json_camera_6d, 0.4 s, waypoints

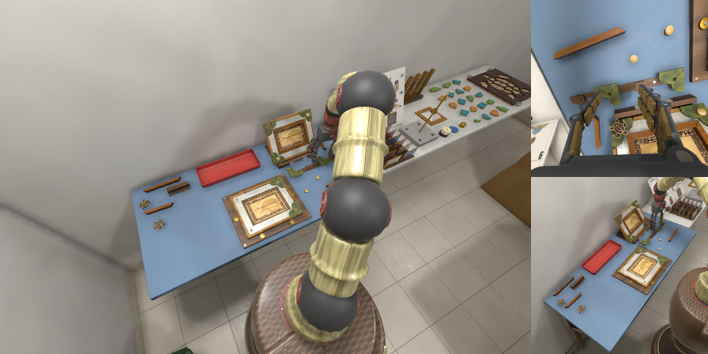R 267 -103 1082, -1 59 81, -97 21 -16, 75. Base. Camera 900, 0 -58 -81
{"arm": {"position": [0.267, -0.103, 1.082], "rotation": [0.262, 0.780, -0.569, -0.965, 0.207, -0.161], "gripper": 0.075}, "base": [0.000, 0.000, 0.000]}

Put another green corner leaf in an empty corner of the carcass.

{"arm": {"position": [0.294, -0.106, 1.107], "rotation": [0.436, 0.729, -0.528, -0.900, 0.353, -0.255], "gripper": 0.075}, "base": [0.000, 0.000, 0.000]}
